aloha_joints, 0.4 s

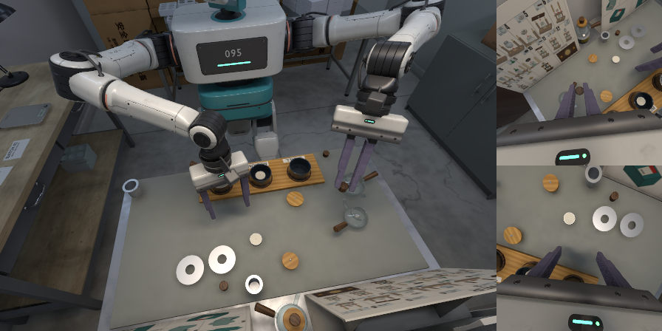R joints 109 21 -110 91 -80 72 54, 515 -67 81, 16 4 -99, 23 -97 0, 88. L joints 118 52 -105 101 -82 68 22, 557 209 197, 42 -21 -88, -46 -89 -1, 20. Torso joints 227. Base. Camera 815 -30 648, -61 5 -79, 13 99 -4
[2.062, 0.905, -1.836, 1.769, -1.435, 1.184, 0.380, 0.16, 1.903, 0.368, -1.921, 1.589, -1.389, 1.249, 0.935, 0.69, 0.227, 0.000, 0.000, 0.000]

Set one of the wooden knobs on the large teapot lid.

[2.091, 0.808, -1.799, 1.923, -1.400, 1.158, 0.479, 0.11, 1.897, 0.402, -1.972, 1.527, -1.456, 1.215, 1.085, 0.69, 0.227, 0.000, 0.000, 0.000]
